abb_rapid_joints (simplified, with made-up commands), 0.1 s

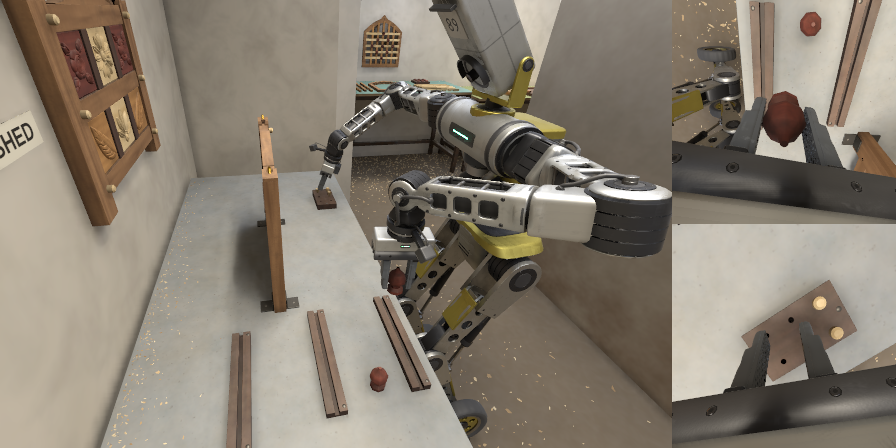R joints 78 87 -108 105 60 -51 -130, 381 -493 88, 28 -19 -94, -34 -94 10, 32. L joints 115 67 -121 124 94 -78 -45, 356 270 222, 0 0 -100, 99 -17 0, 37. Torso joints 386. Base. Camera 602 776 695, -19 -83 -53, -98 20 3
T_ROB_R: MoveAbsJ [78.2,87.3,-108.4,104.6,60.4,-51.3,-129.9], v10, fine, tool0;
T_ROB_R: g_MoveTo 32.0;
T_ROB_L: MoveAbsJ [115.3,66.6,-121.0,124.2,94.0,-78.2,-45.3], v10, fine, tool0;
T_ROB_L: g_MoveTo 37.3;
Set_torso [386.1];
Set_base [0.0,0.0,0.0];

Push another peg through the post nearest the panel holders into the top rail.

T_ROB_R: MoveAbsJ [78.2,86.1,-107.4,95.2,81.2,-57.2,-148.0], v400, fine, tool0;
T_ROB_L: g_MoveTo 27.5;
Set_base [0.1,0.0,0.0];
